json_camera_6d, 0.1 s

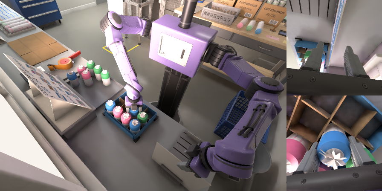R -56 95 844, -5 63 77, 99 -4 9, 60. L 153 237 511, -29 43 85, -64 58 -51, 45. Base. Camera 808, 5 -63 -77
{"right": {"position": [-0.056, 0.095, 0.844], "rotation": [-0.090, -0.774, 0.626, 0.995, -0.041, 0.092], "gripper": 0.060}, "left": {"position": [0.153, 0.237, 0.511], "rotation": [0.712, 0.695, -0.105, -0.638, 0.577, -0.510], "gripper": 0.045}, "base": [0.000, 0.000, 0.000]}

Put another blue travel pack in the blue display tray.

{"right": {"position": [-0.056, 0.096, 0.844], "rotation": [-0.090, -0.775, 0.626, 0.995, -0.041, 0.092], "gripper": 0.075}, "left": {"position": [0.153, 0.237, 0.511], "rotation": [0.711, 0.695, -0.105, -0.639, 0.577, -0.510], "gripper": 0.045}, "base": [0.000, 0.000, 0.000]}
